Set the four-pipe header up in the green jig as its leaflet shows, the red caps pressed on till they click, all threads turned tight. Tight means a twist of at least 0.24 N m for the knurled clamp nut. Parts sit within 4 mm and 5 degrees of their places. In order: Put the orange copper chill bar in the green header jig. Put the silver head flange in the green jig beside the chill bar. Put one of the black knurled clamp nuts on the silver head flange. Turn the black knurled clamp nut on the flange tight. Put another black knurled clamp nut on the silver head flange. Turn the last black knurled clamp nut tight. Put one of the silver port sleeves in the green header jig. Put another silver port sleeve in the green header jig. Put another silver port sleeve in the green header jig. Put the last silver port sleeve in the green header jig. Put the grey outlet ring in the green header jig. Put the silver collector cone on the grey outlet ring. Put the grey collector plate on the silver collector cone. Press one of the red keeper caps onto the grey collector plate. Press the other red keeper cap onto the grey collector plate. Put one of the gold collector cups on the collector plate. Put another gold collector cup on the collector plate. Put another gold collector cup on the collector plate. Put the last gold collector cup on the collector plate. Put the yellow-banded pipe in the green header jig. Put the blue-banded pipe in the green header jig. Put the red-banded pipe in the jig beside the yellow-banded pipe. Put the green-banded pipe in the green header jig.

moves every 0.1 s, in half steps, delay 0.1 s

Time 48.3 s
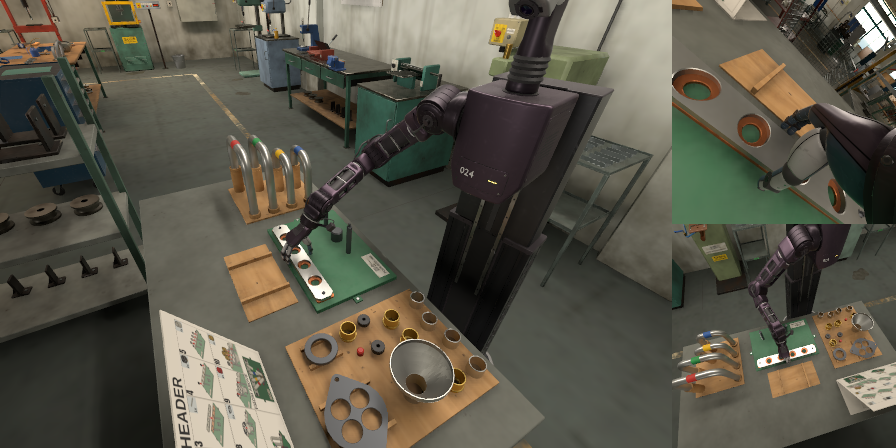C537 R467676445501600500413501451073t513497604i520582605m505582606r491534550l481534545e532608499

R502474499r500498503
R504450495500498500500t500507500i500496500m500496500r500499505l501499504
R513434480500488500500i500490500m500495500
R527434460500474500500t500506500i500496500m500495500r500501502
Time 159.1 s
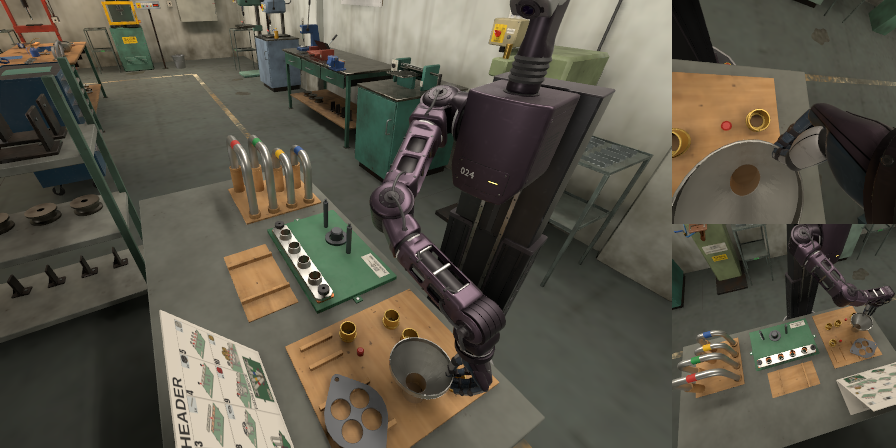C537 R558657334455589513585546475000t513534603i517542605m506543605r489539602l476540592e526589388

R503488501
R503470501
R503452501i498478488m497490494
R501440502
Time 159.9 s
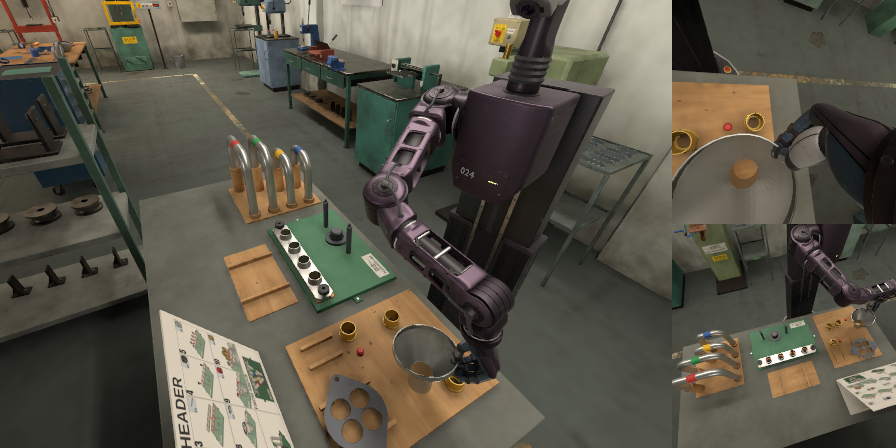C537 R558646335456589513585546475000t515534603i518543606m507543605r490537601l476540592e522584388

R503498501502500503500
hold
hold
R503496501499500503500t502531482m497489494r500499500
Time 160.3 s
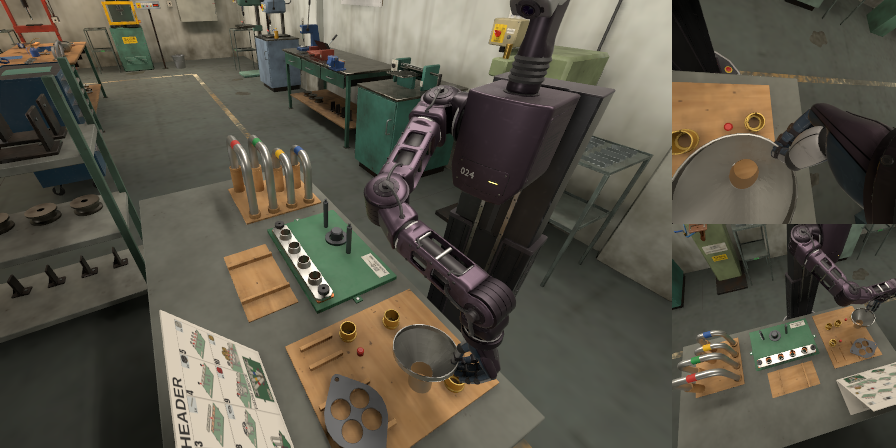C537 R558646334455588513585547475000t515534603i518543606m507543605r490537601l476540592e523584387

hold
R494482509501506502500
R478456526501516502500e459472517
R460438545503524501500i498476487m499490495e433456533
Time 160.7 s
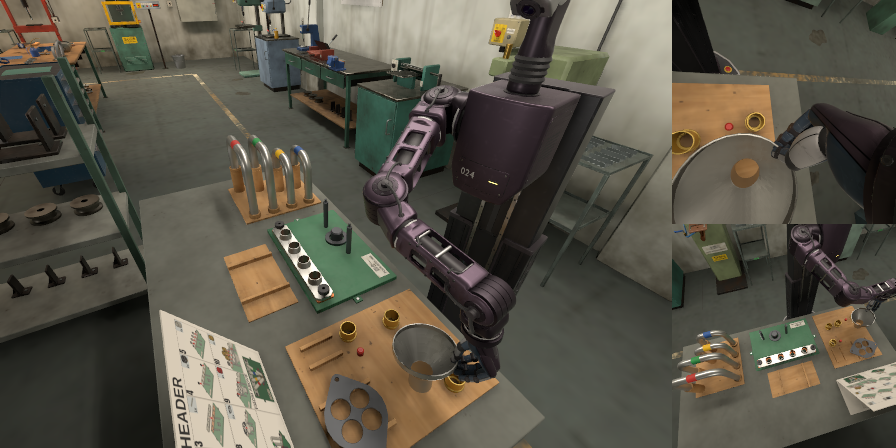C537 R556642336455588515584547472000t514534603i517543606m505543605r490537602l476540592e520582389

R445440559503528501500e420442546
R434450563504528500500e421428550
R428460567504530500500e424414555
R427468568504530500500e432424562
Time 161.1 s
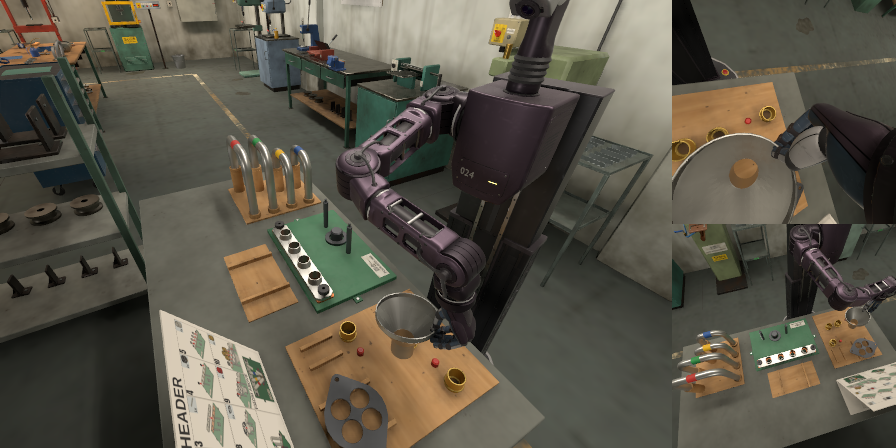C537 R544633348460588524578547457000t514534603i517543606m505543605r490537602l476540592e505569398

R424474571504530500500e437446573
R424478571504530500500e443464581
R426478573504530500500
R427478572504530500500
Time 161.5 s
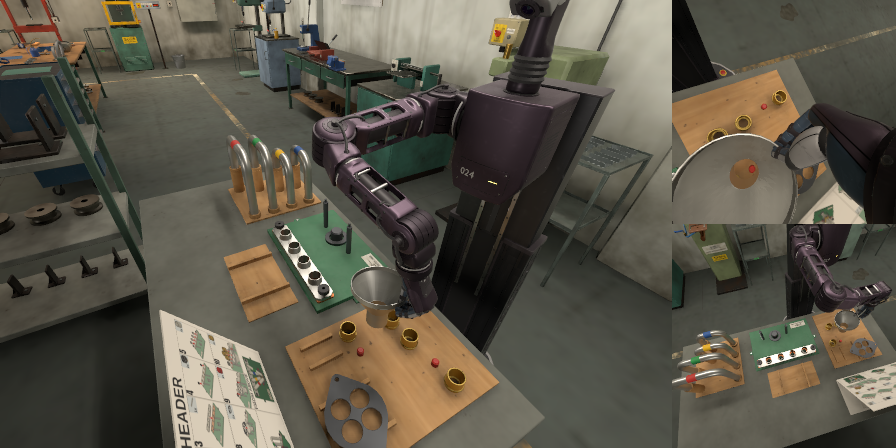C537 R529628362467589533568546443000t514534603i517543606m505543605r490537602l476540592e493561414

R430478573504528500500
R432476576504528500500
R436474578504528500500
R439474579504528500500e479478598
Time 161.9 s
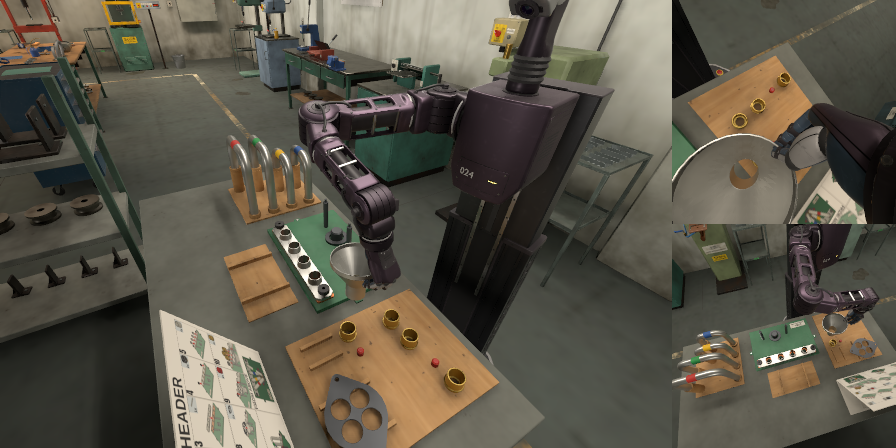C537 R515624377475588539557546432000t514534603i517543606m505543605r490537602l476540592e486559433

R443476581504528500500
R447478585504528500500
R452480589506528498500
R456482592506528498500
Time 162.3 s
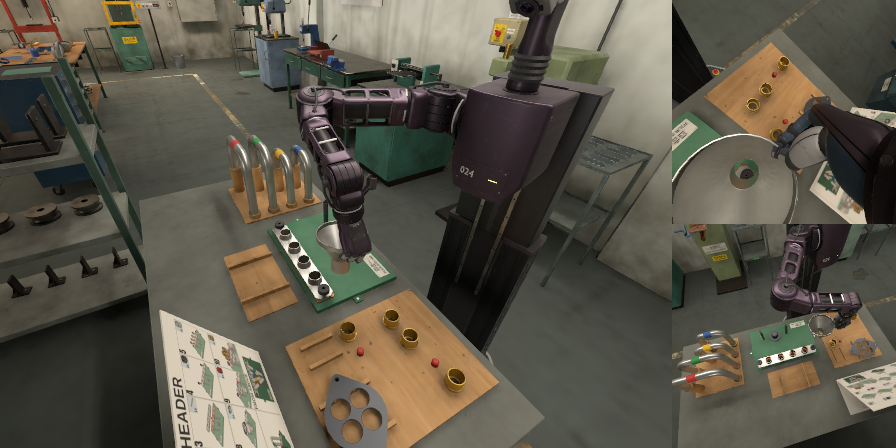C537 R504620394485588545543547423000t514534603i517543606m505543605r490537602l476540592e485556454

R463486595504528500500t501530483i497476487m499490494r501498499
R468490599504530500500
R473496600504530500500
R479502601506530498500
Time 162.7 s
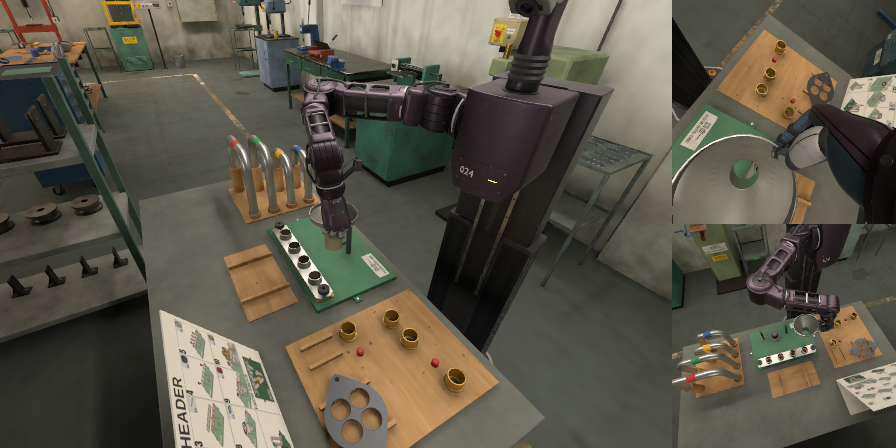C537 R497619413495588548528548417000t514533604i518543606m505543605r490537602l476540592e489556476

R483510601506530498500
R486516601506530498500
R489522599504530500500
R493530597504530500500
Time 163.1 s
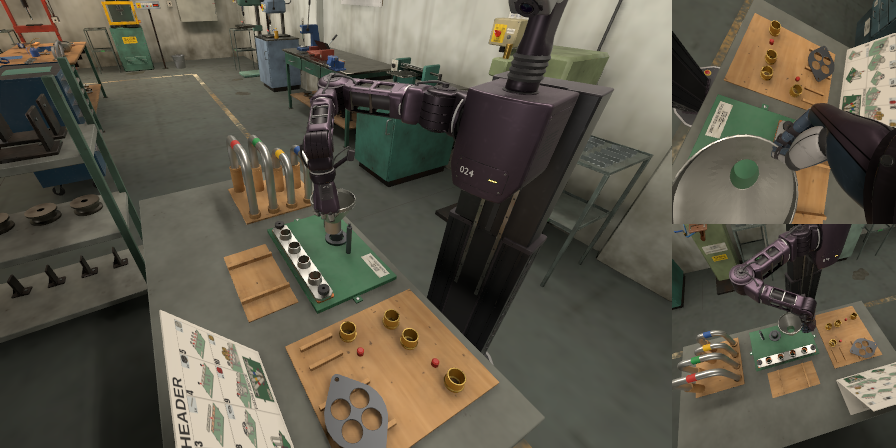C537 R494622433506586550511549414000t514533604i518543606m505543605r490537602l476540592e499558494

R493540594506532498500
R490550589506532498500
R489562580506530498500
R490570566504528500500e527508523
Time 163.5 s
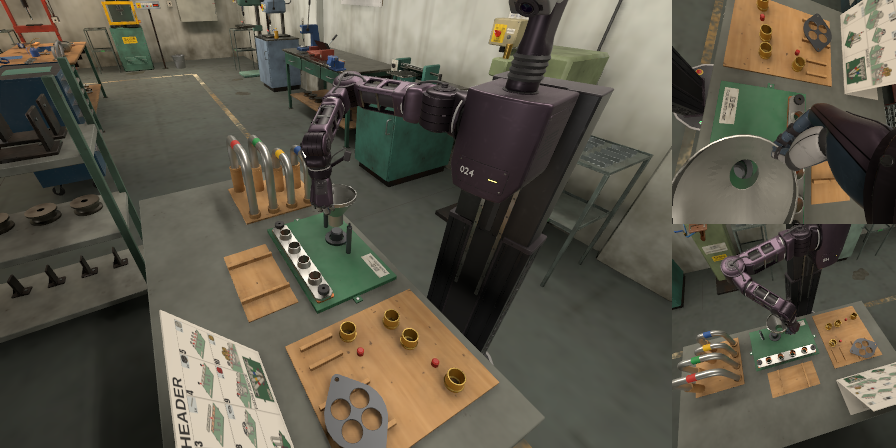C537 R493632451517585549494551414000t514533604i518543606m505543605r490537602l476540592e509559506

R490574551504526500500e513510509
R493558533504520500500e500510500
R495532515
R501508502502504499500
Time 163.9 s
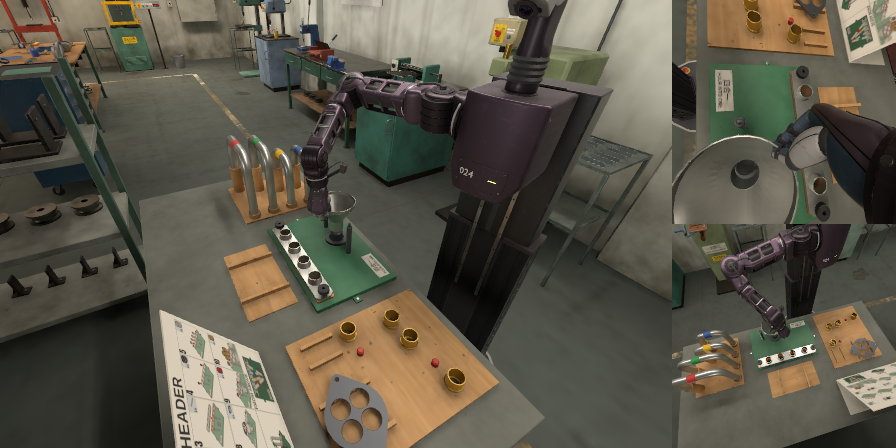C537 R491644459525584548482553417000t514533604i518543606m505543605r490537602l476540592e511561507

hold
hold
hold
hold
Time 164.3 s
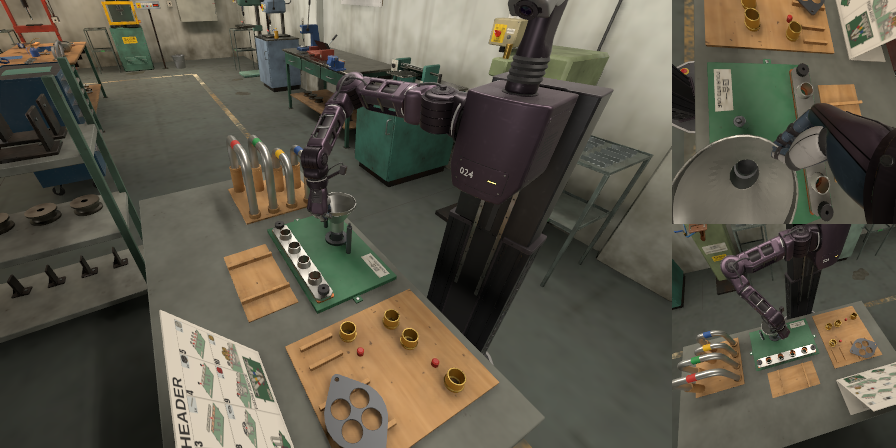C537 R491644459525584547482552417000t514533604i518543606m505543605r490537602l476540592e511561507

R502502496503500501500
R504508495502500503500
R504522495
R502534496
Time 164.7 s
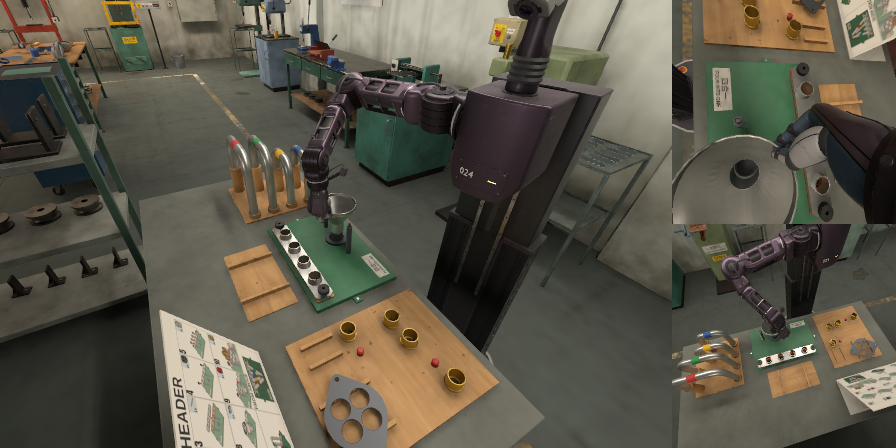C537 R491646458524585548481552417000t514533604i518543606m505543605r490537602l476540592e510561506

R502540499
R499538498503500501500
R502530499
R502520499
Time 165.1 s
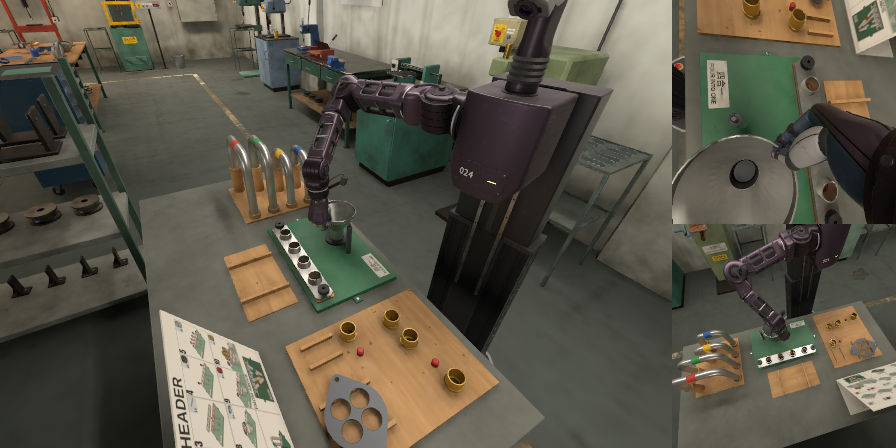C537 R491654458524584548481553417000t514533604i518543606m505543605r490537602l476540592e507562503

R502508499
hold
hold
R501502497500500500500t501524488i497482491m499492495r500499499
Rt500509497i499494498m499497499
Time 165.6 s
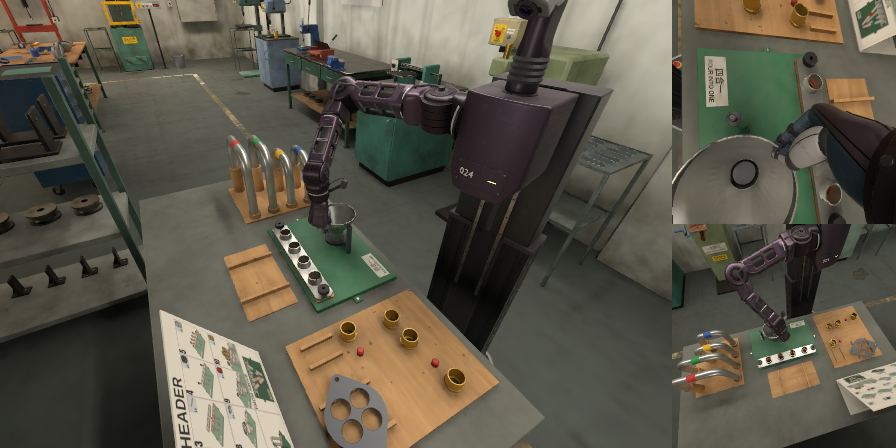C537 R491655458523585548481552417000t514533604i518543606m505543605r490537602l476540592e506563502

R502502499t500499500i500501500m500501500r500501500l500501500
Rt500497500i500503500m501503500r500503500l500504500
R502500499t500496500i500505500m501505500r500504500l500505500
Rt499484500i500521499m501515500r499523501l499524500
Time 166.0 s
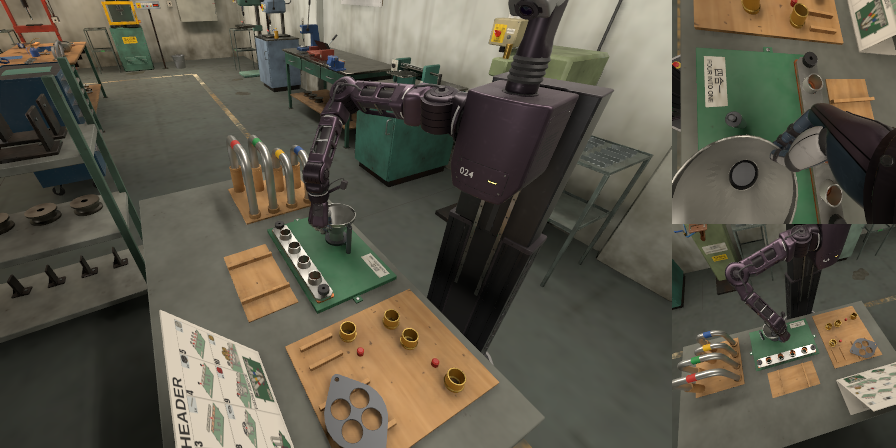C537 R491655458524585548481552417003t514529604i518544606m506545605r490539601l477543592e506563502

Rt499480500i501525498m499518500r499523502
Rt499487500i499520498m498515500r500517500l500516500
Rt499496500i499507499r501509499l501507499
R500494496i499499500r500505499l501503500
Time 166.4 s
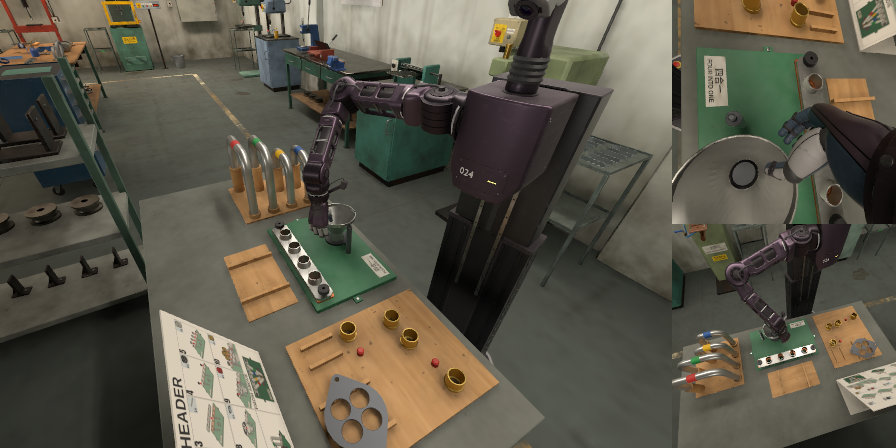C537 R491655458524584548481553417039t513513604i518567605m504563605r490561602l476564592e506563502

R494464483m499501500
R487436468l501501500
R489444471
hold
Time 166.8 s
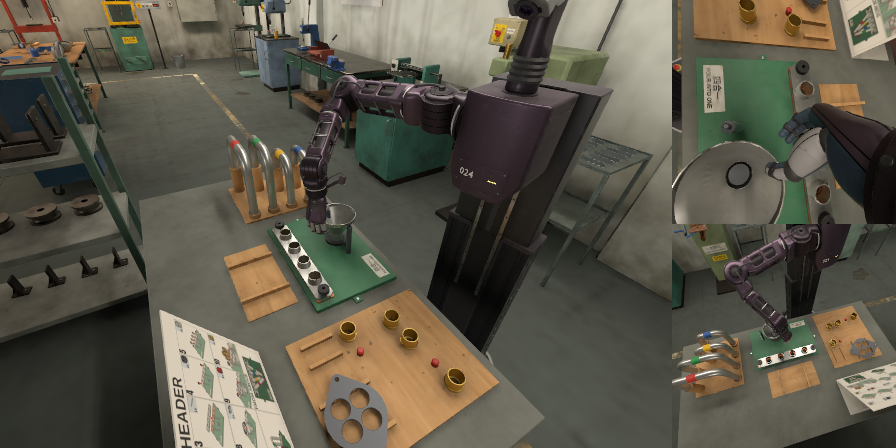C537 R489647454523585548481552417038t513514604i517564605m503564605r489565602l477566592e506562503

hold
hold
hold
Rt500499500i500501501
Rt500494501i501507502m500504501r500495499l500499500
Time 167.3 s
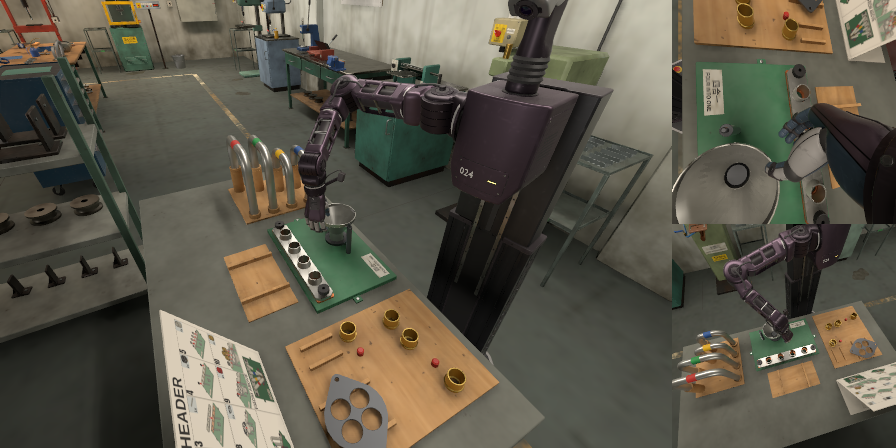C537 R489646454524584548481552417038t513514604i517565605m503564605r489565602l477566592e506562503

Rt500485501i501516501m501512501r501482490l502487497
R502498499t500479499i502518499m501520500r502469470l505471485
Rt500481498i502517498m502521499r502474462l506469467
Rr501489468l503481463
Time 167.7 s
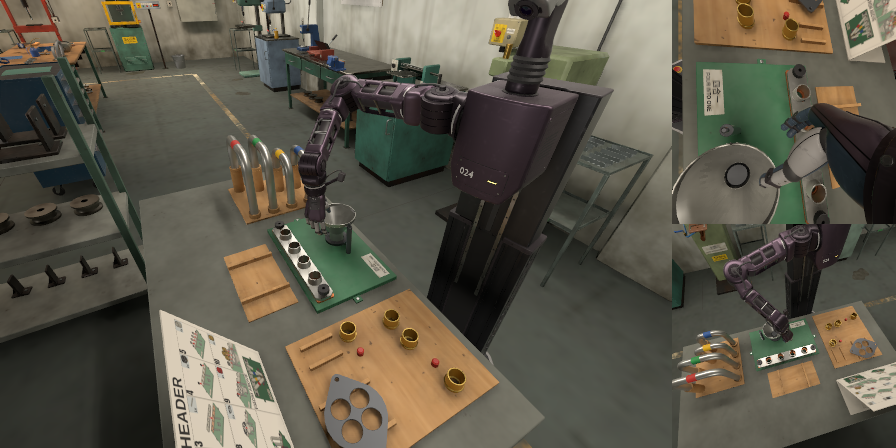C537 R489646454524584548481553417076t513495605i519584605m504583606r491535575l481537577e507562503

Rr501498484l501495476
Rl500501489
Rr500500498l500501497
Rr500501496l500500498
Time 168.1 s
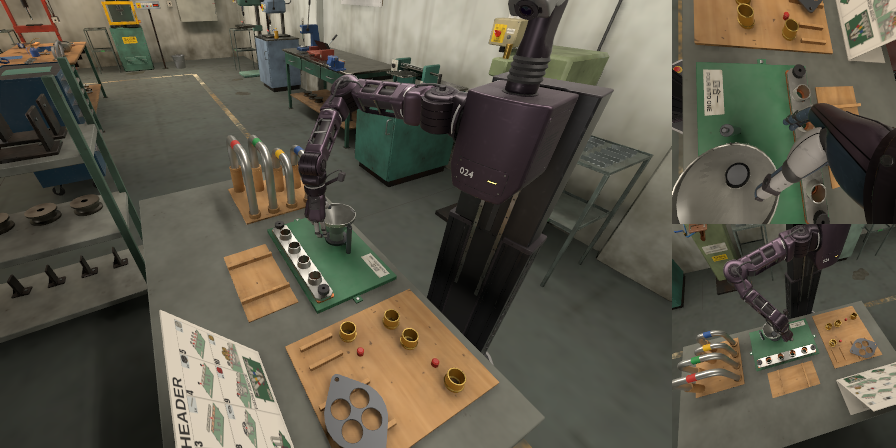C537 R489646454524584548481552417081t513489603i520589604m505589605r492533559l482533551e507562503

Rr500501497l500500499
Rr500500498
hold
hold
R507506462497500502500t500512501i500486501m500488500
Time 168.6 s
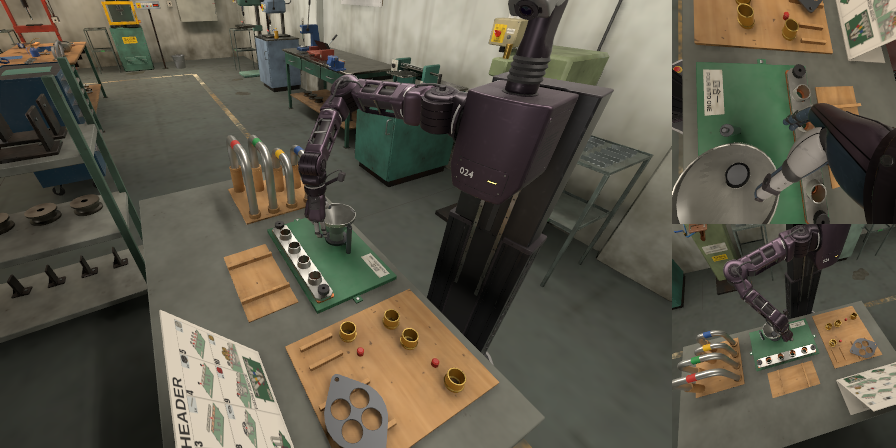C537 R489646454524584548481553417081t513489603i520589604m505589605r492534556l482533550e507562503

R512512426492500503500e463506460
R515518396489500505500t500514501i500488500m500488500e450508439
R515518389488500507500t500512500i500490500m500488500
R517520385486500509500t500512500i500494500m500488500
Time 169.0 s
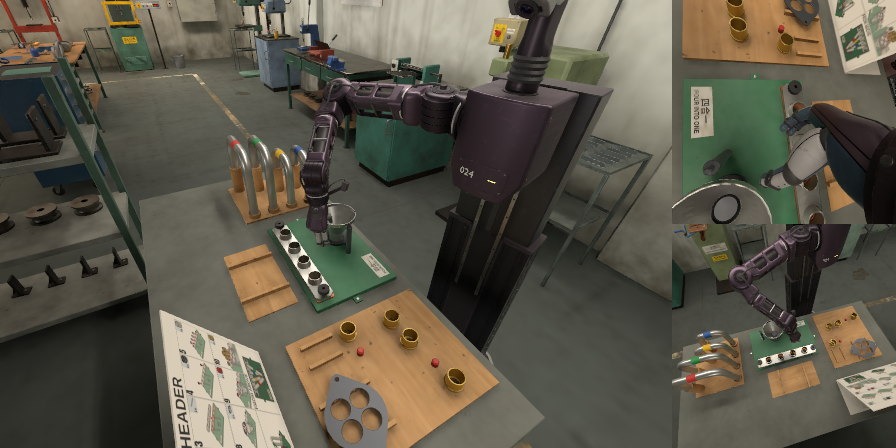C537 R491649437521588543480547414057t513505605i520573605m505575605r492534556l482533550e498563493

R520520386485502507500t500505500i500495500m500495500
R520518386485502507500t500504500i500496500m500495500
R520518386487500506500t500504500i500497500m500498500
R518520387487500506500t501516497i499492499m500492498r500500498l500500498
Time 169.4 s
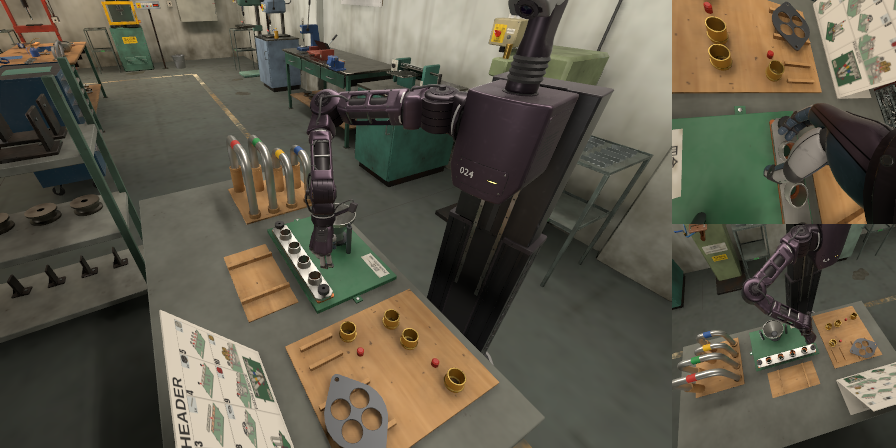C537 R495653415518592535477538410042t513512605i520567606m505566605r492534556l482533550e490568477

R517520385486500509500t500505499i500496499m500497499r500500499l500500499e477526411
R518520387486502509500t500497500i500501500m500501500r500500501l501500500
R520520386485500507500m500503501r500500501l500500501
R518522387485500507500l500500501
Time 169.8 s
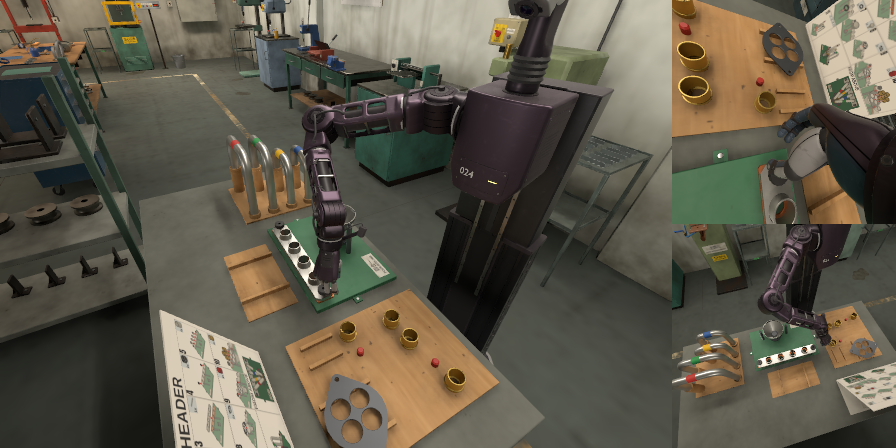C537 R498658392514595527475530408037t513515604i520565605m505565605r492533556l482533550e487574459

R518522387486500509500
R518520387486502509500
R517520388486502509500
R517520388485502507500e523536412
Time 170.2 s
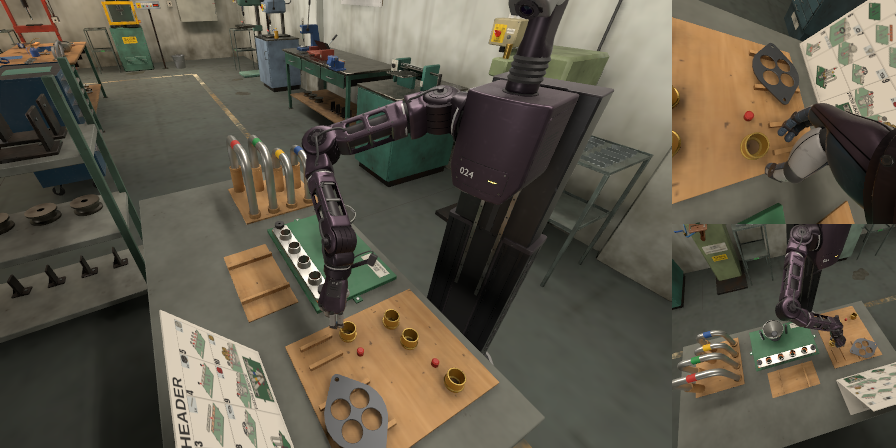C537 R501662370509598518474520406040t513513604i520566605m505565605r492533556l482533550e489582442

R517522388486500509500e529532411
R517522388486500509500e535534414
R518522387486500509500e543536414
R518522387485500507500e550534414
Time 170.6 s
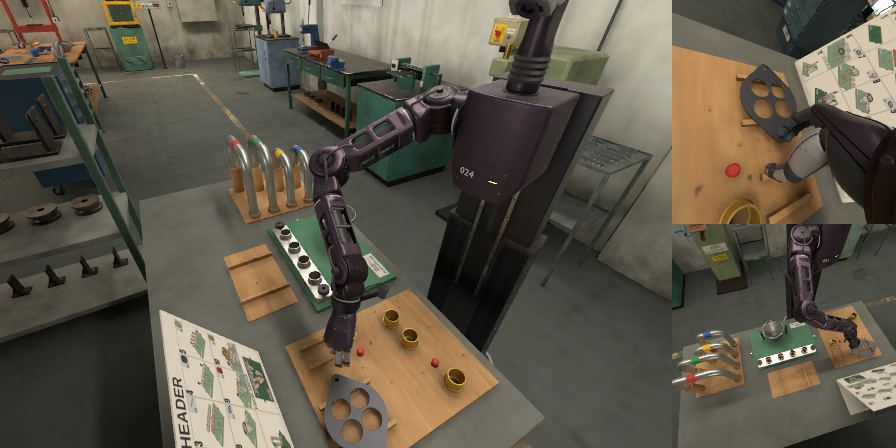C537 R504666347505599510473511404040t513513604i520566605m505565605r492533556l482533550e496589424

R516520391486502509500e557530414
R514518399486502509500e561526421
R512516414488500507500
R507510448
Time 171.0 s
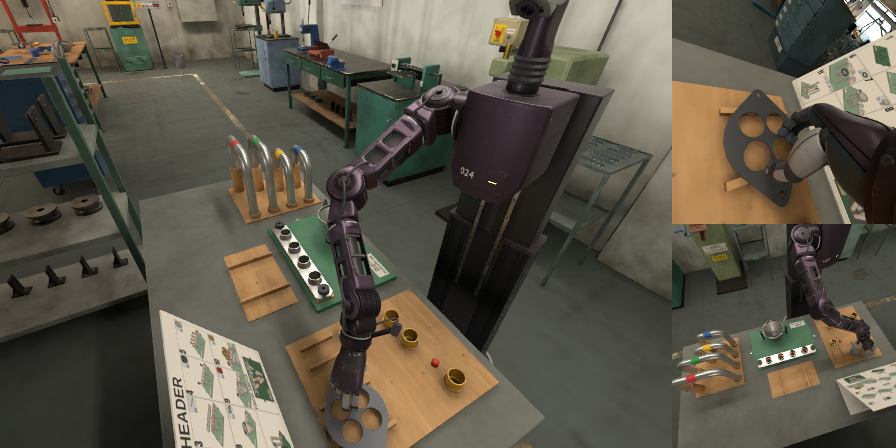C537 R507670327501600502472502404040t513513604i520566605m505565605r492533556l482533550e507593408

R503504479
hold
hold
hold
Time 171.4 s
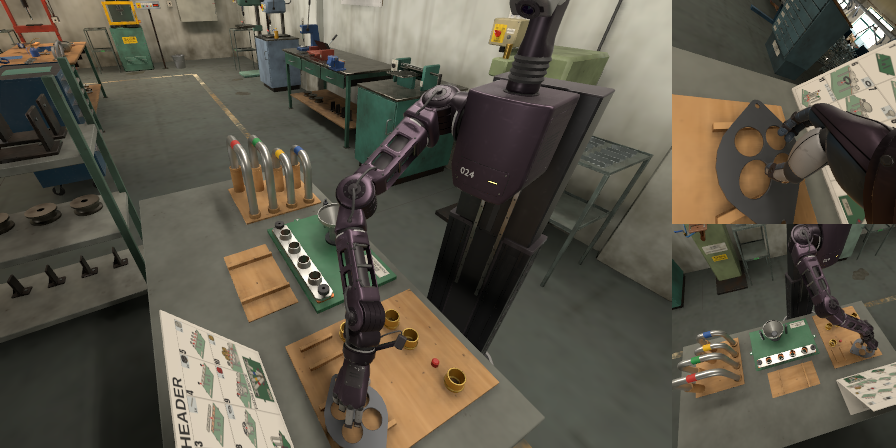C537 R508671325500600500473501404040t513513604i520566605m505565605r492533556l482533550e509594406

hold
hold
R499500503
hold
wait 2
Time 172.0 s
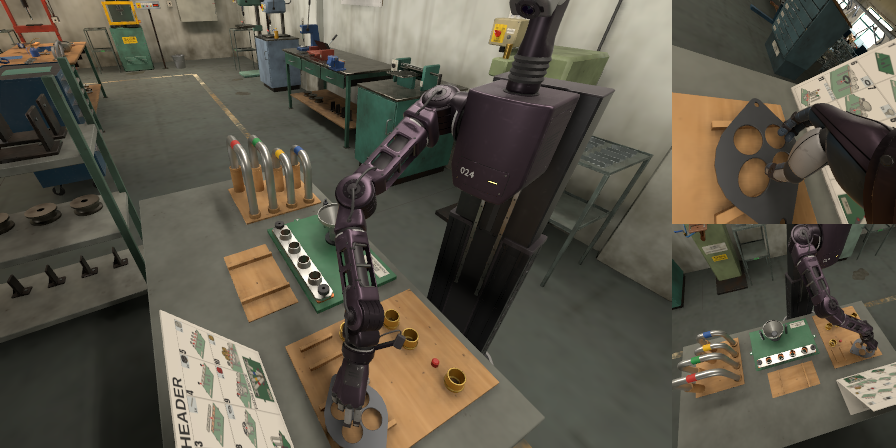C537 R507671325500600500473501404040t513513604i520566605m505565605r492533556l482533550e509594406

R504520500
R506540498
R506544498498500501500
R503532498t500506500i500494500m500494500
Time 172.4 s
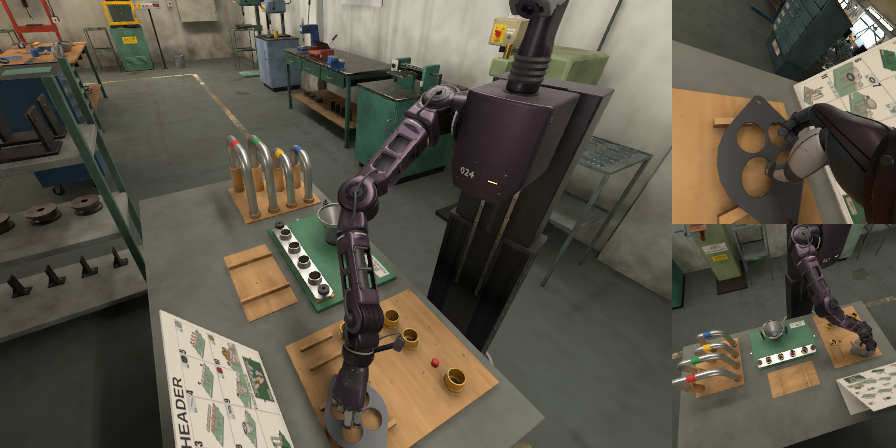C537 R508676325501600501472501404040t513513604i520566605m505565605r492533556l482533550e513598405

R500520500t500513500i500488500m500488500
Ri500488500m500488500
R501504502t500506500i500494500m500495500
Rt500503499i500498499m500499499r500500499l500500499
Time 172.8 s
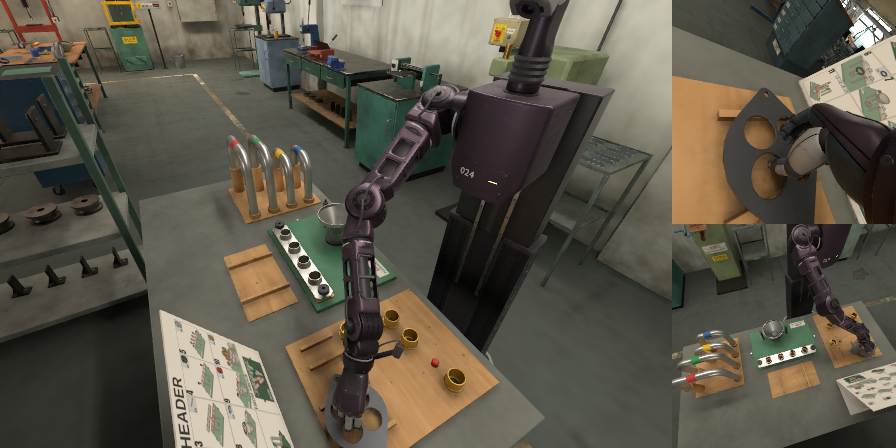C537 R508679325500600500472500404019t513524604i520555606m505555605r492533556l482533550e515599404

R503500501t500503499r500500497l501500498
Rt500505499i499497499m500497499
Rl501500498
Rr500500498l500500498
Rr500500498l500500498
Ri500496499
Rr500501498l500501499
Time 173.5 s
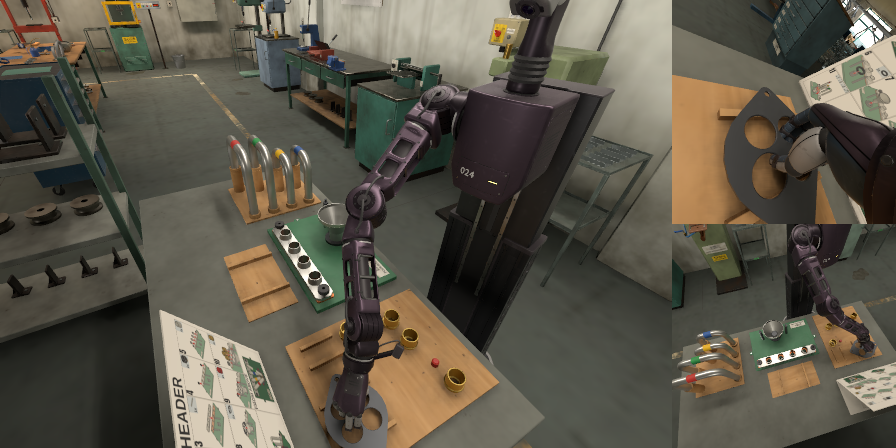C537 R508680325500600500472500404017t513525604i520554605m506554605r492534550l482533546e515599404

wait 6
R502496499
R502488499
R502474503
R498454520
R495440541t501505499i500498500r500501499l500500499
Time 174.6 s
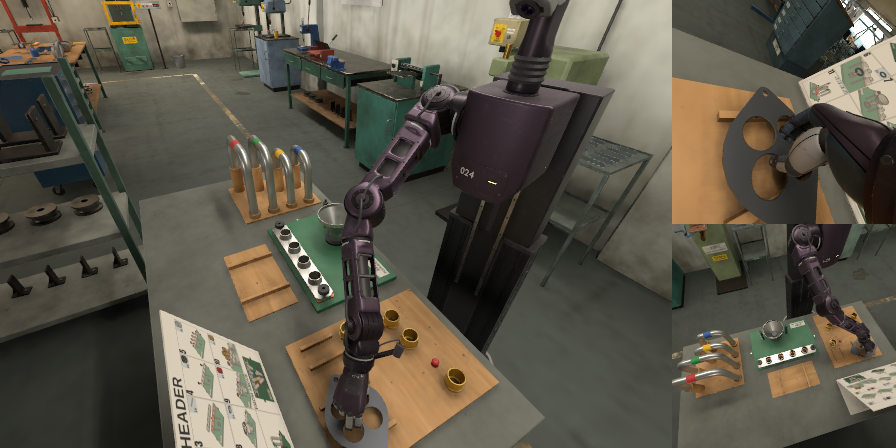C537 R508677325500600500472500404017t512524604i520554605m506554605r492534550l482534546e511598407

R490438563e428466569
R488444574e434468575
R486456580e444472576
R486464582502500499500e454476577
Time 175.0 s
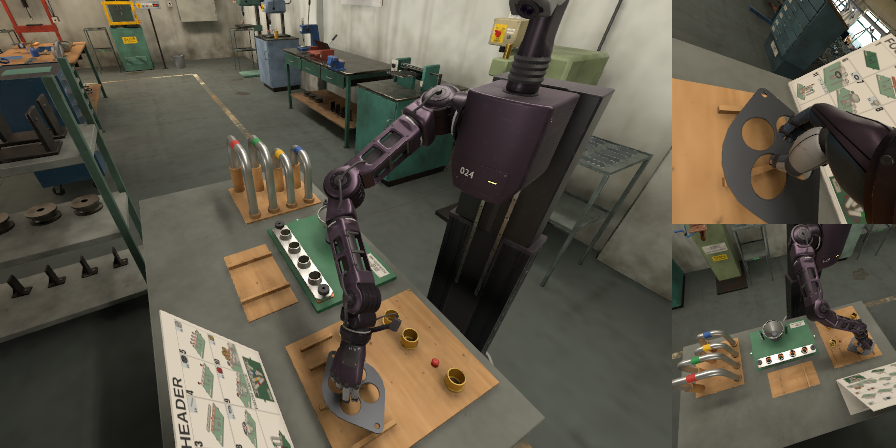C537 R505666337500600499472499404017t513525604i520555605m506553605r492535549l482534545e498592421

R484470583e462478578
R482472584e467478582
R482474584e471478582
R485476585e478476580
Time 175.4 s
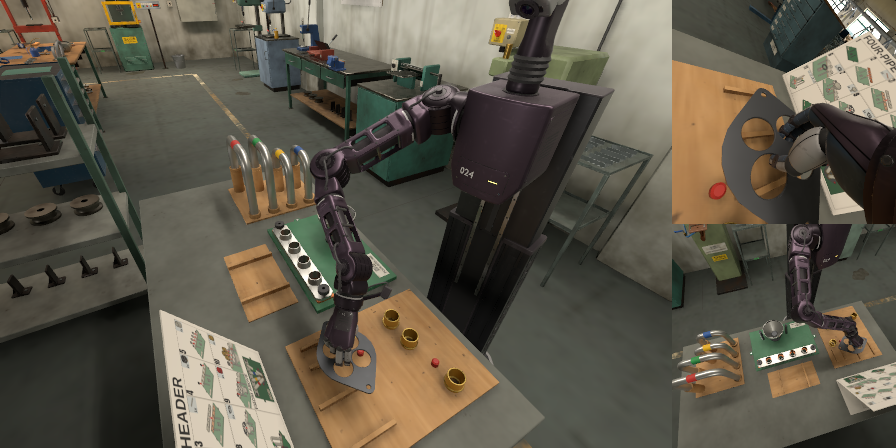C537 R502661353500600500472500404017t513525604i520555605m506553605r492535549l482534545e492588437

R485478585e482474580
R484478583
R482476584
R482474584
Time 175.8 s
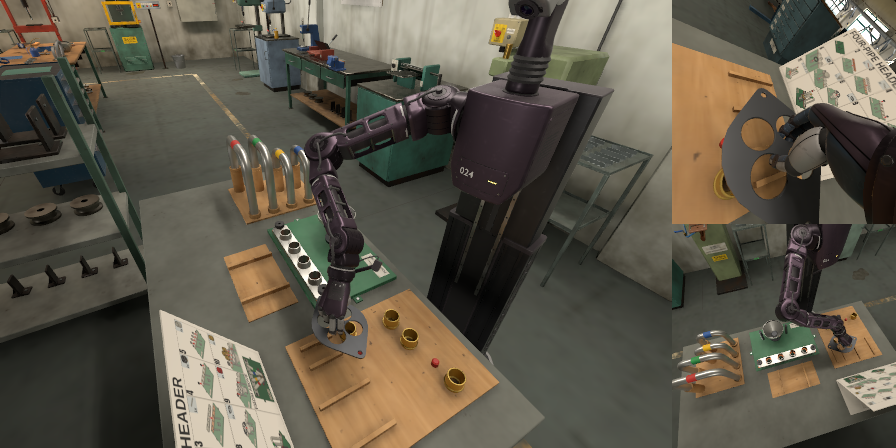C537 R498657369500600500472500404017t513525604i520555605m506553605r492535549l482534545e489583453

R484472583
R485472581
R485470581
R485468581
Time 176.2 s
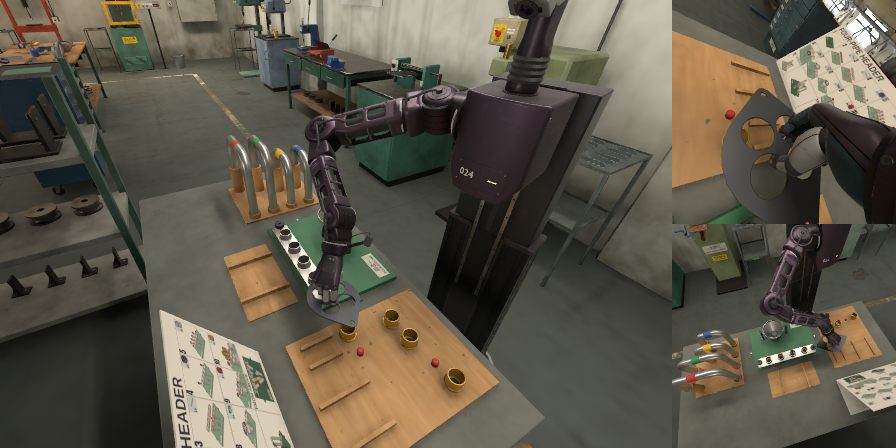C537 R494652386500600500472500404017t513525604i520555605m506553605r492535549l482534545e490577470

R486466582
R486466582
R486466580
R487468581
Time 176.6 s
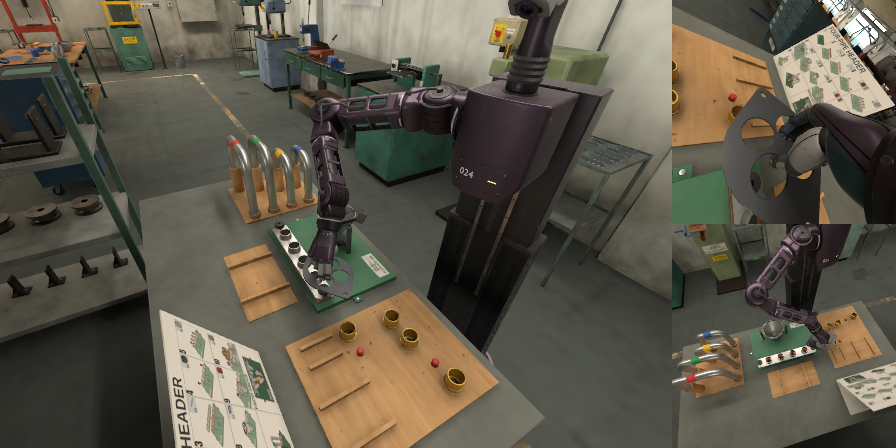C537 R491646402500600500472500404017t513525604i520555605m506553605r492535549l482534545e495569485

R489466580
R490468582
R493470583
R496472583
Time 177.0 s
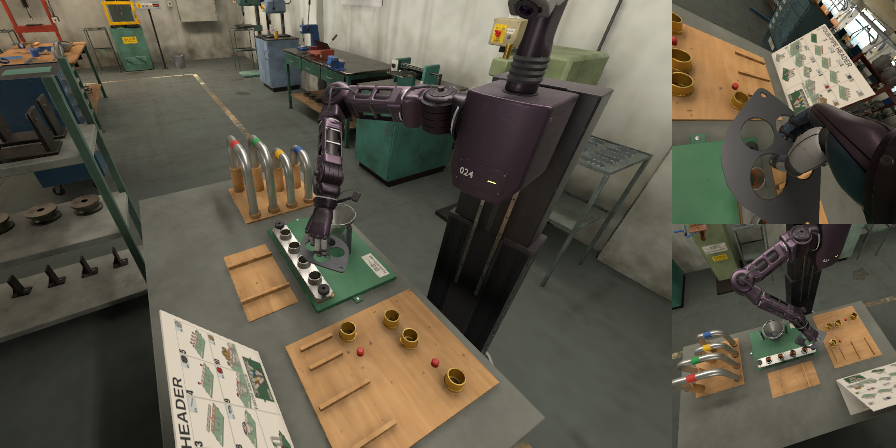C537 R488640418500600500472500404017t513525604i520555605m506553605r492535549l482534545e504563500

R497472582
R500476583
R506484584e569482553
R510490586500500500500e571482552
